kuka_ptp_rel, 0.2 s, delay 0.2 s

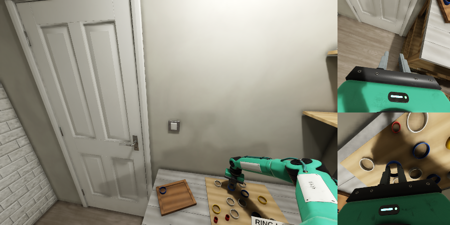R joints 63 68 -102 59 101 -53 43, 509 -692 821, -1 0 -100, -81 -59 1, 20. L joints 38 58 -92 125 -6 -52 76, 435 188 863, 63 -27 -73, -40 -91 -1, 30. Torso joints 774. Base. Camera 140 -40 1605, 85 -38 -35, -41 -91 0

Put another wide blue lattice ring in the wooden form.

R: PTP_REL {A1 1.50, A2 -0.97, A3 -0.93, A4 5.79, A5 -4.27, A6 0.02, A7 3.55}
R: GRIP(24.4)
L: PTP_REL {A1 -0.04, A2 0.00, A3 0.00, A4 0.07, A5 -0.08, A6 -0.08, A7 0.02}
